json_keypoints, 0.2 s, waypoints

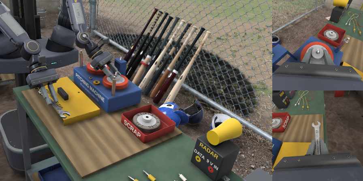R 675 -119 128, 74 11 -66, 14 -99 0, 17. L 613 201 145, 67 44 -60, 54 -84 0, 39. Base. Camera 1578 -410 736, -69 53 -50, 55 83 11
{"right": {"points": [585.8, -132.5, 207.0, 672.2, -101.2, 127.7, 677.5, -137.8, 127.6]}, "left": {"points": [532.1, 149.0, 216.8, 628.7, 176.4, 144.7, 596.4, 226.2, 144.9]}, "base": [0.0, 0.0, 0.000]}

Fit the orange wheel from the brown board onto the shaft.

{"right": {"points": [585.6, -132.6, 207.5, 673.3, -109.6, 128.2, 676.2, -129.5, 128.2]}, "left": {"points": [531.6, 148.6, 216.9, 633.9, 167.1, 144.8, 590.3, 234.7, 145.1]}}
